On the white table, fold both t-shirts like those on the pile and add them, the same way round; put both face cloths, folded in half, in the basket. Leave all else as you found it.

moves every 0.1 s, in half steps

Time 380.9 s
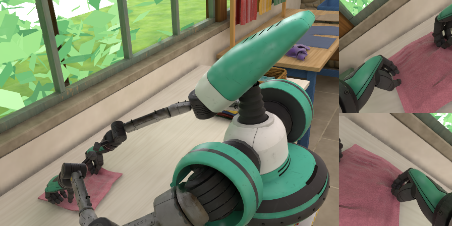C527 R413710559488599491415495552000t516543622i521558625m504559625r488553622l473554610e522640554 L395710516500599516585508448020t515472625i521437625m504435625r488437621l472432610e451664418

L502510500t500514500i500485500m500487500l500489500
L500504500r500489500l500491499
Lm500496500
Ll500497500
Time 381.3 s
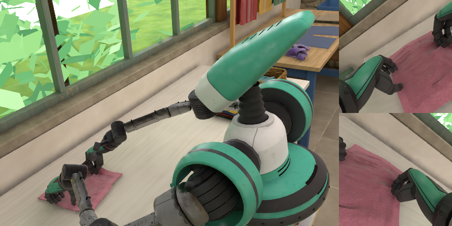C527 R413710559488599491415495552000t516543622i521558625m504559625r488553622l473554610e522640554 L395710516500599516585508448043t515483625i521424625m504424626r488424621l473422609e451665418

hold
hold
L500508500
L500514500
L500516500
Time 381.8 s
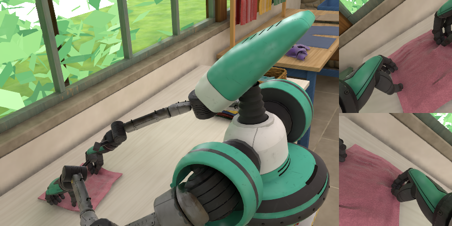C527 R413710559488599491415495552000t516543622i521558625m504559625r488553622l473554610e522640554 L395712516500599516585508448044t515483625i521424625m504423626r488423621l473421609e452665418

L500512502
hold
L500510500
Lt501499500
Lt501499499
Rm500490496 Lt501497500i500502500m500502500r500502500l500502500
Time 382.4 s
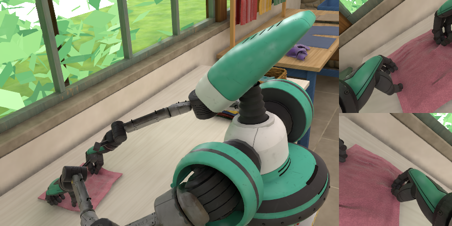C527 R413710559488599491415495552000t516543622i521558625m504559625r488553622l473554610e522640554 L395712516501599516585508448044t514483624i521424625m504423626r488424621l473421609e452665419

L498510502t501494500r500506500l500506500
L496508502t501489499i500505499m500503499
Rt502522490 L496508502t502480496i500509498m500505498r500504500l500504500
Rr500499500 L496508502t502474493i499513497m500507498r500503500l500503500
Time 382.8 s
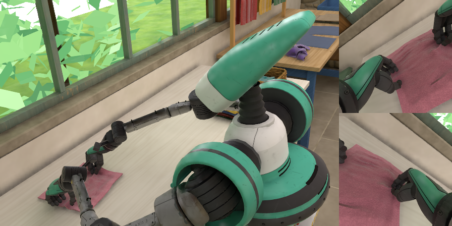C527 R413710559488599491415495552000t516544622i521559626m503559626r488552622l473554610e522640554 L395713516501599515585507448023t516469622i521432624m504428624r488430621l473427609e452665419

L496506502i499511498m500507499r500503500l500503500
Rt502522489i499483493m501490496 L496502502t501488496i500508498m500507499r500504500l500505500
L496500502t500496500i500505500m500506500r500505500l500505500
L496502504t500498500r500505500l500505500
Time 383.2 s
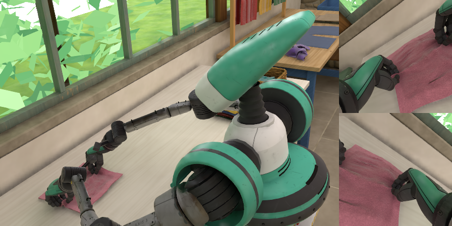C527 R413710559488599491415495552000t516544622i520559626m504559626r488552622l473554610e522640554 L394713517500599516585508448004t517456619i521439623m504435624r488435621l473433609e452665420

Lm500503500r500504500l500504500
L496502502i500504499m500503500r500504500l500504500
L496502502t499497500i500504499m500503500
Lt500494498i500506498m500504499l500502500
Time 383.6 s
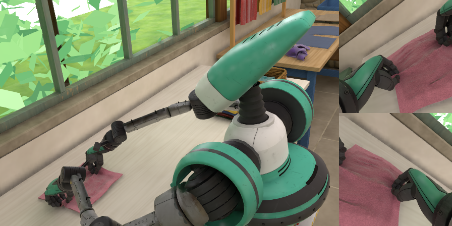C527 R413710559488599491415495552000t516544622i519559626m504559626r488552622l473554610e522640554 L394713517500599516585508448003t517458620i521440624m504437624r488439621l473437609e452665420

L496502504t500488496i500509498m500505499r500502500l500502500
Lt500486494i500510497m500506498r500503500l500502500
L496502502t500485493i499511496
L496504502t501484493i499512496m500505499r500503500l500502500
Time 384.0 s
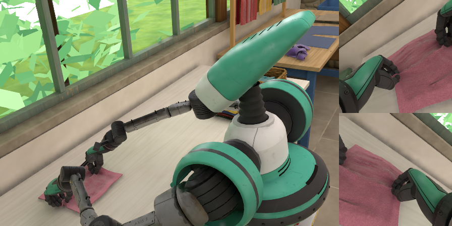C527 R413710559488599491415495552000t516544622i519559626m504559626r488552622l473554610e522640554 L393713518500599516585508448000t518456620i521441624m504441623r488442621l473439609e452665421

Lt501483493i499513496
L496502502m500504499l500502500
Lt501482492i500514495m500505499r500502500l500502500
Lt501482491i500515494m500505498r500502500l500503500
Lt501481491m501505498r500502500
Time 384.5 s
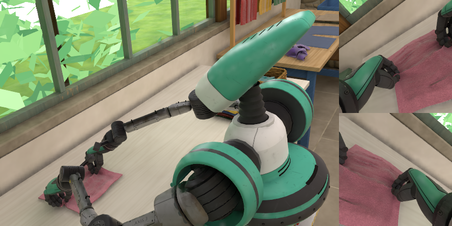C527 R413710559488599491415495552000t516544622i519559626m504559626r488552622l473554610e522640554 L393713518500599516585508448000t518456621i522441625m504443623r488445622l473443609e452665421

Li499516494m501505498
Lr500501500
Lr500501500
Lm500506498l500501500
R500504502 L500502500r500501500
R502500502 L498498500
R502498500 L498494500t500480490i498517494r500501500
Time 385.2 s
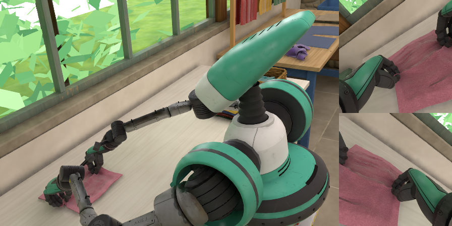C527 R413710559488599491415495552000t516544622i519559626m504559626r488552622l473554610e522640554 L393713518500599516585508448000t519455621i522441625m504444624r488446622l473445609e452664421

R502494500 L498492500
R500490500 L500488500500500498500e492490498
R502486500 L500484500m500505498r500501500l499501500
R502482498 L500478500t500479490
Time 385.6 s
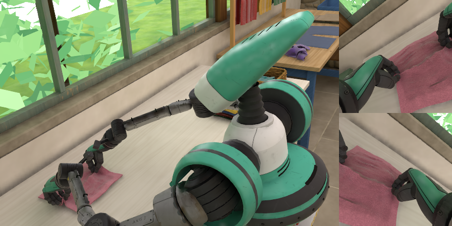C527 R413708559489599491415495552000t516544622i519559625m504558626r488552622l473554610e522639555 L392710518501599516585507448000t518456622i522441625m504445624r488447622l472445609e450663421

R502474498500500498500 L500476500498500498500
R502470498498500498500e502478504 L500470500m501505498
R504466498498500498500 L500466500498500498500i498518494l500501500
R508460499 L502458500498500498500i498518493r500501500
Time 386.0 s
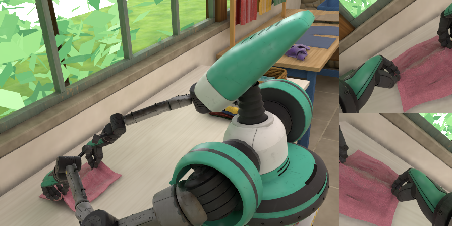C527 R414701559490599490415496552000t516544622i519559625m504558626r488552622l473554610e523636557 L392704518503599514585505448000t519456622i522441626m504445624r488448622l472446609e449661421

R508452495498500498500l500499500 L502452498498500496500t500478489m500506497
R510446495498500498500 L504444498498500496500
R512442493498500496500 L504442496496500496500
R515438491498500496500 L506438494496500496500
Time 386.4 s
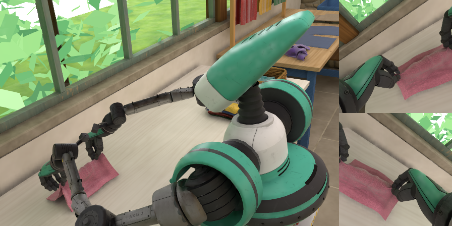C527 R416690558492599489415499552000t516544622i519558625m504558626r488552622l473553610e525631559 L393693517505599513586502448000t519456622i523442626m504445624r488449622l472446609e448657422

R515436489e511464513 L508436495498502496500
R514438493498500498500 L508436495
R510440495 L508442495498500498500
R508446497 L506446496
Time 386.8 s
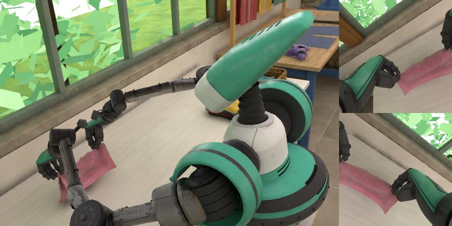C527 R419678556492599488415500552000t516544622i519558625m504558626r488552622l473553610e528624562 L394680516507599512585500448000t519456622i523442626m504445624r488449622l472446609e446653422

R506454496 L506454496
R504466496 L506464498
R502476498 L504476498
R502488498 L502488498
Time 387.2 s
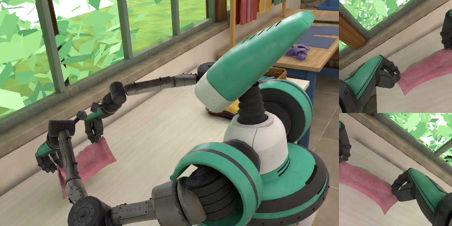C527 R419672556492599488415500552000t516544622i519558625m504558626r488552622l473553610e529621562 L395674516507599512585500448000t519456622i523442626m504445624r488449622l472446609e445650422

hold
hold
L500500500
hold
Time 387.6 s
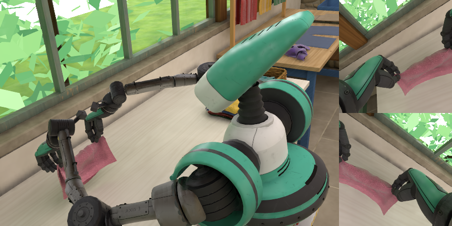C527 R420671555493599488415500552000t516544622i519558625m504558626r488552622l473553610e529621563 L395674516507599512585500448000t519456622i523442626m504445624r488449622l472446609e445650422

hold
hold
R500498500
hold
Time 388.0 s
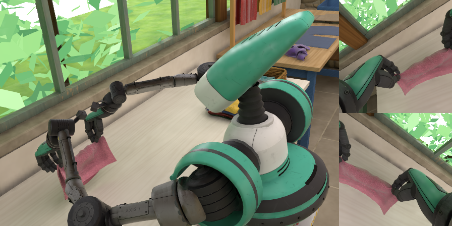C527 R419671556493599488415500552000t516544622i519558625m504558626r488552622l473553610e529621562 L395674516507599512585500448000t519456622i523442626m504445624r488449622l472446609e445650422

hold
hold
hold
hold
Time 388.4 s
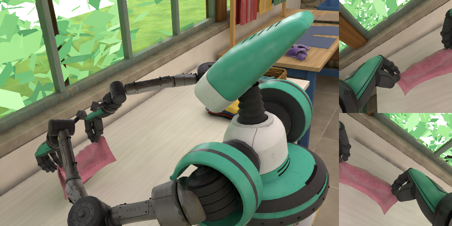C527 R419671556493599488415500552000t516544622i519558625m504558626r488552622l473553610e529621562 L395674516507599512585500448000t519456622i523442626m504445624r488449622l472446609e445650422

hold
hold
hold
hold
